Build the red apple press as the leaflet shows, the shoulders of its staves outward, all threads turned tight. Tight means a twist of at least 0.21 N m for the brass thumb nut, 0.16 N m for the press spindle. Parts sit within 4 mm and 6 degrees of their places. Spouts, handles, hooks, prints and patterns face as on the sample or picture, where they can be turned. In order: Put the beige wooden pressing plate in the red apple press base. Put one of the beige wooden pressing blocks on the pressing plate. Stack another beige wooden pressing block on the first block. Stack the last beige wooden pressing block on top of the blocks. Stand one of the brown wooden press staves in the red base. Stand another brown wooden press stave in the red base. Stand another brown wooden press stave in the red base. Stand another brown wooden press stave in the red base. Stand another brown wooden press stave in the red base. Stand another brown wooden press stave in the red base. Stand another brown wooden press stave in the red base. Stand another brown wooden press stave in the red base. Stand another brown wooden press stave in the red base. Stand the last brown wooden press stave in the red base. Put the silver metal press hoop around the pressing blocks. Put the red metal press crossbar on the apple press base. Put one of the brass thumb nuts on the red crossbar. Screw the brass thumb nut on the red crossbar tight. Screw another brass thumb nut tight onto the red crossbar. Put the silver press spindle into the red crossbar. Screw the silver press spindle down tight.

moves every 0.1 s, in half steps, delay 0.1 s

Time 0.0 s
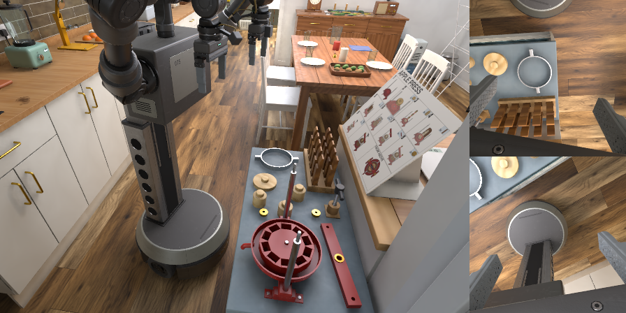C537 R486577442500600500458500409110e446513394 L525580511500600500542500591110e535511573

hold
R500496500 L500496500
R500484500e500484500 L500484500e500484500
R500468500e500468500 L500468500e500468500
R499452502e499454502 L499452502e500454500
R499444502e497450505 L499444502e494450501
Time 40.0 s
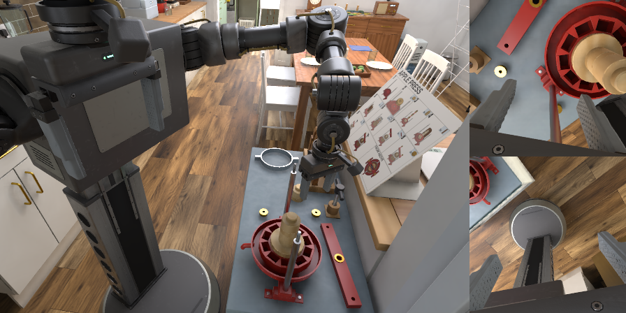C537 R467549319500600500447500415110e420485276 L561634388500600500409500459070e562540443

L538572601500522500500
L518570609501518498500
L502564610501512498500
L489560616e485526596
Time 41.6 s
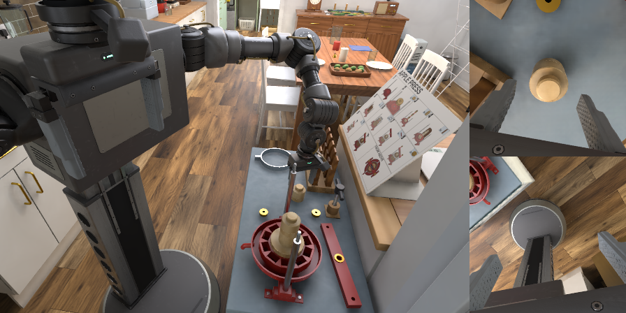C537 R466549319500600500446500416110e420486277 L565668434500600500403500474070e557561481

L497540501
L498544499
L499540502
L499530502
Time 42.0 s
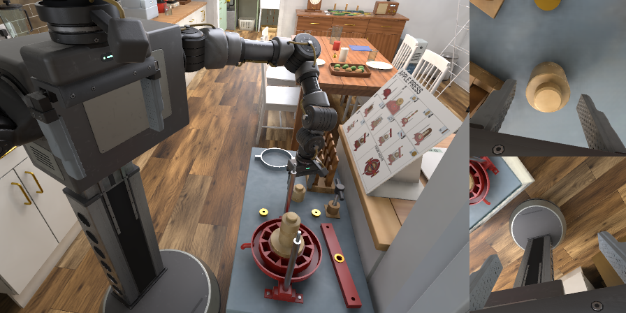C537 R467549319500600500446500416110e420485277 L564675434500600500404500474070e558565479

L500514500
hold
hold
L500500500
hold
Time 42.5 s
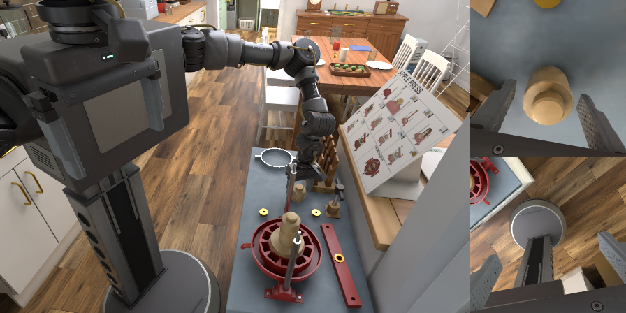C537 R466549319500600500446500416110e420485277 L564679434500600500403500474070e558568478

L500500500500500500460
L500500500500500500460
L500500500500500500460
L500500500500500500460
L500500500500500500460
L500498500500500500490
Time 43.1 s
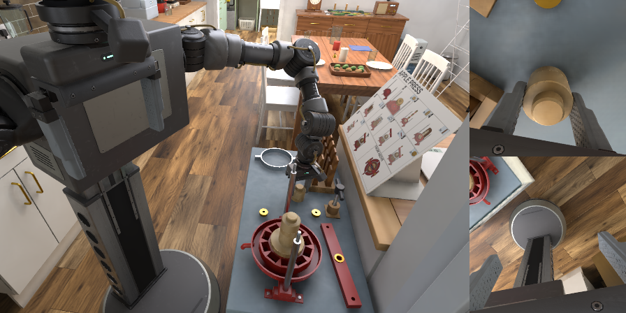C537 R467549319500600500446500416110e420485277 L564679434500600500403500474048e558568478

L500498500500500500490
L500500500500500500490
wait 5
L501478491
L504456481
L510432454
